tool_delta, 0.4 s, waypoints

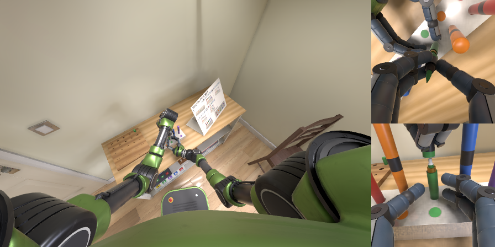R -116 873 414, -59 11 80, 80 0 59, 22, tips 0 -20 145, 12 19 147, -12 19 147. L -134 811 434, 11 99 -4, -96 12 25, 3, tips 0 11 144, 12 -9 146, -12 -9 146. Base. Camera 939, 0 84 54, 100 0 0

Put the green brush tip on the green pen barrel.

R500500515500500500499t500500500i500500500m500499500 L500500500500500500497t500489495i500510496m500508497 B500500500
